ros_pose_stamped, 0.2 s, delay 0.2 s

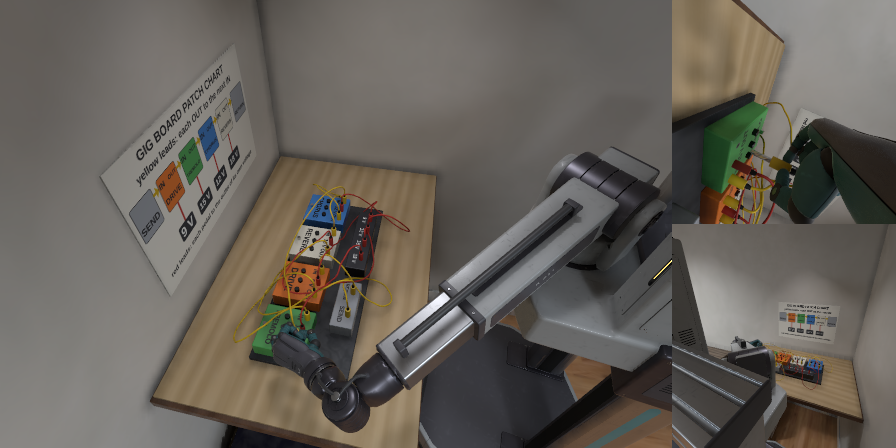R 559 328 136, 30 -89 -33, 95 30 3, 0, tips 17 36 104, 19 59 104, 7 32 69, -8 28 64, -17 31 56. Base. Camera 322 685 902, 25 -64 -72, -94 -35 -1
pose: {position: {x: 0.5589, y: 0.3284, z: 0.1363}, orientation: {x: 0.487, y: 0.655, z: -0.332, w: 0.472}}
gripper: {position: 0.0000}
thumb: {thumb_x: 0.0173, thumb_y: 0.0359, thumb_z: 0.1040}
index: {index_x: 0.0187, index_y: 0.0589, index_z: 0.1044}
middle: {middle_x: 0.0066, middle_y: 0.0324, middle_z: 0.0695}
ring: {ring_x: -0.0077, ring_y: 0.0282, ring_z: 0.0642}
little: {little_x: -0.0171, little_y: 0.0308, little_z: 0.0564}
base: {forward: 0.0000, left: 0.0000, turn_left: 0.000}

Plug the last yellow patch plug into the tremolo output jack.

pose: {position: {x: 0.5591, y: 0.3285, z: 0.1251}, orientation: {x: 0.487, y: 0.656, z: -0.332, w: 0.472}}
thumb: {thumb_x: 0.0174, thumb_y: 0.0396, thumb_z: 0.1009}
index: {index_x: 0.0202, index_y: 0.0528, index_z: 0.1011}
middle: {middle_x: 0.0066, middle_y: 0.0326, middle_z: 0.0698}
ring: {ring_x: -0.0079, ring_y: 0.0283, ring_z: 0.0631}
little: {little_x: -0.0162, little_y: 0.0307, little_z: 0.0573}
base: {forward: 0.0001, left: 0.0001, turn_left: 0.000}
